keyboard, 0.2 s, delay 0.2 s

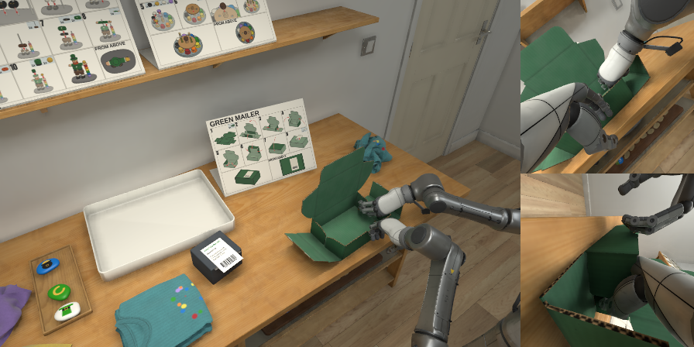R 366 932 960, -53 60 60, -75 -1 -66, 0, tips 17 41 133, 25 55 135, 6 55 135, -11 54 131. L 386 910 778, -9 98 20, 35 22 -91, 37, tips 14 -24 134, 25 -77 135, 7 -78 135, -11 -77 132. Base. Camera 1780, -1 62 78, 100 2 0

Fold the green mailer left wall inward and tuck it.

R> a1 s1 L> a45 r3 s32 i1 e7 x1
